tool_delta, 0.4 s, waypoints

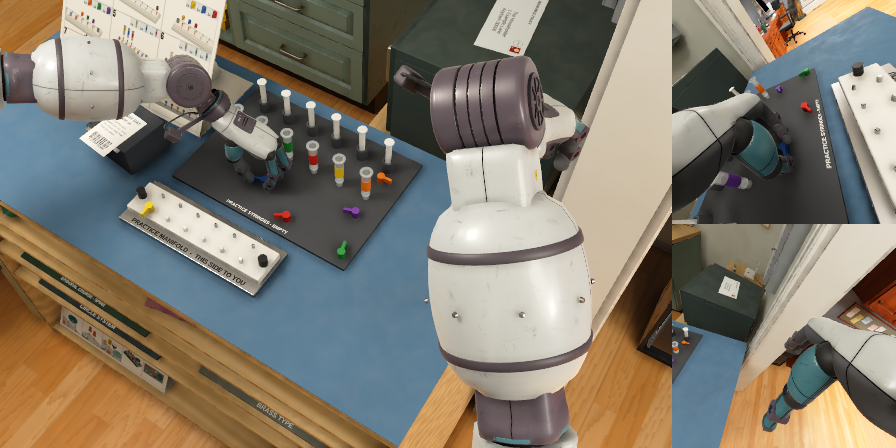R 201 697 546, 0 100 0, 76 0 65, 119, tips 21 -14 152, 30 130 154, 6 130 155. L -170 1160 926, 3 100 -1, -97 3 22, 21, tips 22 -36 153, 34 -77 155, 9 -78 155. Base. Camera 1189, -1 82 57, 100 2 0

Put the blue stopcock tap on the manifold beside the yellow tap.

R500500500 L500499492500500500485t501491498i499505499m500506498 B500500500
